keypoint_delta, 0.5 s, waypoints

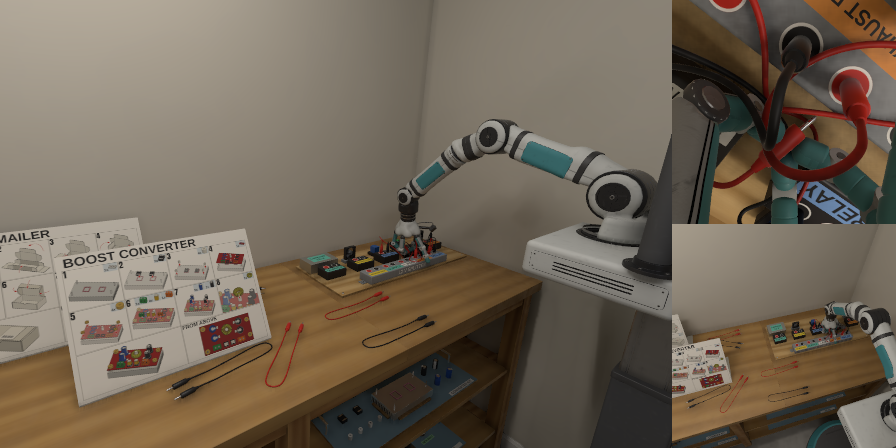R 317 526 1425, 10 99 14, -94 14 -32, 11, tips 0 -13 133, 102 -33 138, 7 12 133, -8 11 132, -101 -33 138. Base. Camera 570, 1 28 96, 100 -4 0

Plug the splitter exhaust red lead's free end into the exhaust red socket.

R506499483496500499504498502t500503498i500500500m500499499r501499500l500500500 B500500500
